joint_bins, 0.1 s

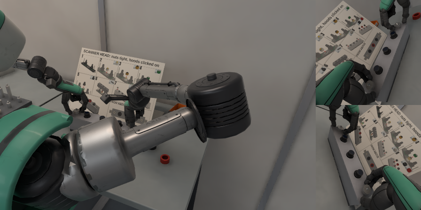R joints 128 51 -129 116 79 -36 33, 507 -123 92, 0 -2 -100, 80 60 -1, 30, tips 15 24 124, 23 69 126, 6 69 125, -10 41 66, -21 39 60. L joints 118 56 -118 116 77 -42 32, 506 125 93, -1 0 -100, -82 58 1, 29, tips 15 -25 124, 24 -69 125, 6 -69 125, -10 -40 66, -21 -40 60. Torso joints 223. Base. Camera -133 -456 598, 82 30 -50, 37 -93 5

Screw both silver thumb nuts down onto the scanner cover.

108 133 150 119 152 119 75 81 128 128 128 128 128 128 128 128 128 128 128 128 128 128 128 125 123 131 133 110 110 168 79 128 128 128 128 128 128 128 128 128 128 128 128 128 128 128 128 128 128 128
